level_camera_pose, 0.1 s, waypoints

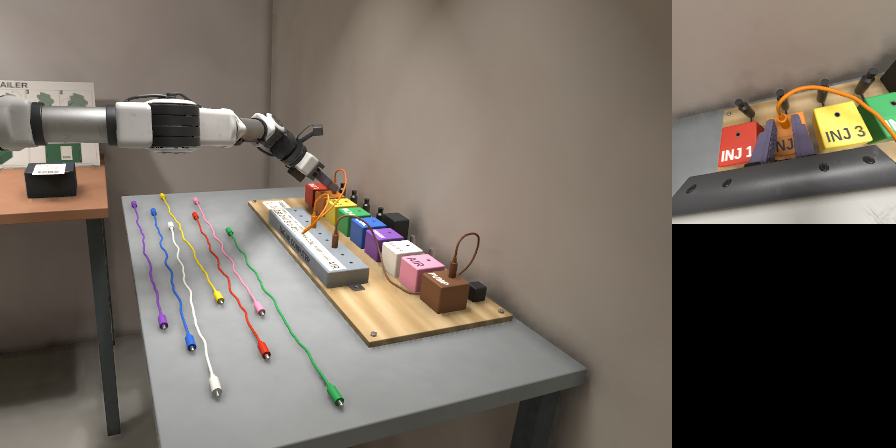R 9 356 1314, 71 64 31, 40 0 -92, 22. Base. Camera 443, 2 33 94, 100 -6 0
R502589578571564531540500408022 B500500500

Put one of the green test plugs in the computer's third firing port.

R500587578570564531540500408022 B500501500
